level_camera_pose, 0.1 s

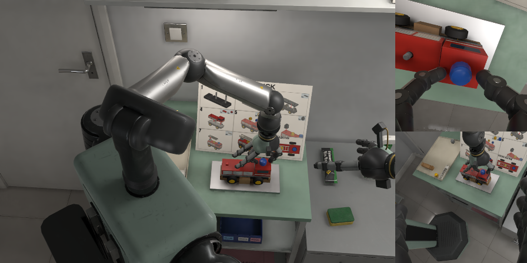R 338 932 679, -51 61 60, 85 24 47, 126, tips 0 -75 145, 23 74 147, 0 74 147, -23 74 147. L 197 1324 962, 0 100 3, 100 0 7, 35, tips 0 27 144, 23 -102 130, 0 -25 147, -23 -97 134. Base. Camera 1443, -2 77 64, 100 3 0
R584733420449561560585524547126t500500500i500500500m500500500r500500500 L549831491500600503600500507035t500500500i500500500m500500500r500500500 B500500500

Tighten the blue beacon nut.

L549831490500600504585498553034t500499500i500499499r500498498
